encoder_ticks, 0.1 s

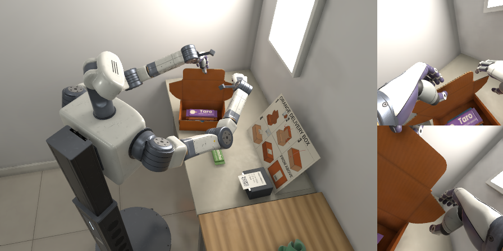R joints 61 14 -36 46 65 -43 -31, 813 -111 985, 32 24 -92, 75 53 40, 70, tips 15 5 124, 21 89 126, 4 89 125, -12 90 122, -27 91 109. L joints 69 6 -50 74 17 -91 76, 726 28 1096, 23 -20 -95, -86 -50 -10, 25, tips 15 -26 124, 21 -66 126, 4 -68 125, -13 -67 122, -27 -69 109. Torso joints 741. Base. Camera -382 -703 2113, 53 41 -74, 61 -79 0
2741,2203,1640,2577,2786,1563,1696,70,15,5,124,21,89,126,4,89,125,-12,90,122,-27,91,109,2834,2117,1482,2888,2236,1007,2915,25,15,-26,124,21,-66,126,4,-68,125,-13,-67,122,-27,-69,109,741,0,0,2048

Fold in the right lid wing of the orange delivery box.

2734,2202,1642,2572,2790,1569,1686,70,15,4,124,21,89,125,4,89,125,-12,90,122,-27,91,109,2817,2119,1478,2889,2226,1021,2921,17,15,-30,124,21,-60,126,4,-63,125,-13,-61,122,-27,-66,109,741,0,0,2048
